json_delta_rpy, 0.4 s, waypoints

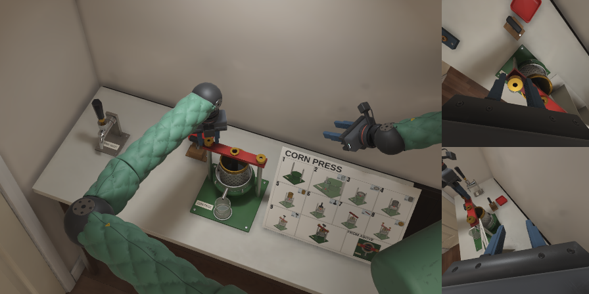R 754 -142 1136, 69 45 -57, 54 -84 -1, 44. L 857 219 1060, 1 0 -100, -10 -99 0, 39. Base. Camera -146 404 2482, 56 -12 -82, -23 -97 -1

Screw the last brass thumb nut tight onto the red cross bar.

{"right": {"position": {"x": -0.8, "y": -0.1, "z": 0.8}}, "left": {"position": {"x": -2.8, "y": 0.2, "z": 1.9}, "rotation": {"roll": 0.1, "pitch": 0.3, "yaw": 53.6}}, "base": {"forward": 0.2, "left": 0.4, "turn_left": 0.0}}
